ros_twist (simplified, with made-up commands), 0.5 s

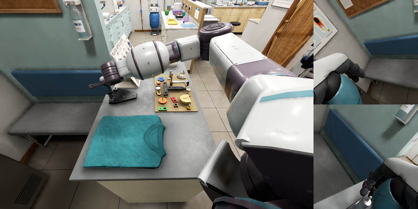R 775 -276 81, 12 -1 -99, 96 -25 12, 31, tips 21 32 154, 34 83 155, 9 83 155. L 721 174 467, 1 0 -100, -100 0 -1, 119, tips 22 14 152, 30 -130 154, 6 -130 154. Base. Head -47 45. Camera 170 -59 567, 48 -51 -71, -73 -68 0

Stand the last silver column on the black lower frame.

right_twist: {linear: {x: -0.025, y: -0.136, z: 0.072}, angular: {x: 0.01, y: 0.02, z: 0.26}}
right_gripper: {position: 0.031}
right_thumb: {thumb_x: 0.000, thumb_y: 0.000, thumb_z: 0.000}
right_index: {index_x: 0.000, index_y: 0.000, index_z: 0.000}
right_middle: {middle_x: 0.000, middle_y: 0.000, middle_z: 0.000}
left_twist: {linear: {x: 0.000, y: 0.000, z: 0.000}, angular: {x: 0.00, y: 0.00, z: 0.00}}
left_gripper: {position: 0.119}
left_thumb: {thumb_x: 0.000, thumb_y: 0.000, thumb_z: 0.000}
left_index: {index_x: 0.000, index_y: 0.000, index_z: 0.000}
left_middle: {middle_x: 0.000, middle_y: 0.000, middle_z: 0.000}
cmd_vel: {linear: {x: 0.000, y: 0.000}, angular: {z: 0.000}}
head: {pan: 0.00, tilt: 0.00}
